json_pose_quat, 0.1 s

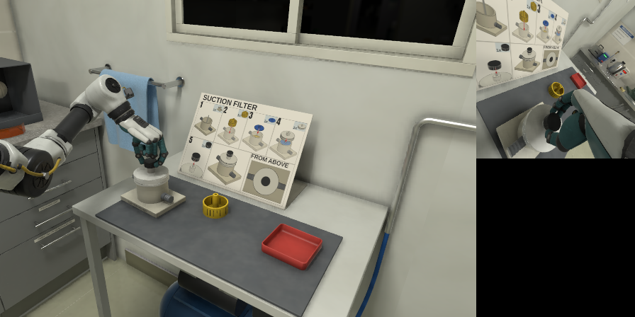R 573 -241 144, 0 1 -100, 7 -100 -1, 29, tips 16 23 124, 24 68 125, 6 68 125, -10 40 66, -21 39 59. Base. Camera -233 -650 568, 89 17 -42, 21 -98 4
{"arm": {"position": [0.573, -0.241, 0.144], "rotation": [0.005, -0.999, -0.036, 0.001], "gripper": 0.029, "thumb": [0.016, 0.023, 0.124], "index": [0.024, 0.068, 0.125], "middle": [0.006, 0.068, 0.125], "ring": [-0.010, 0.040, 0.066], "little": [-0.021, 0.039, 0.059]}, "base": [0.000, 0.000, 0.000]}

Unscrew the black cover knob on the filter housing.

{"arm": {"position": [0.572, -0.240, 0.145], "rotation": [0.002, -0.957, -0.289, 0.001], "gripper": 0.013, "thumb": [0.016, 0.039, 0.121], "index": [0.023, 0.059, 0.123], "middle": [0.006, 0.062, 0.122], "ring": [-0.010, 0.040, 0.063], "little": [-0.020, 0.039, 0.056]}}
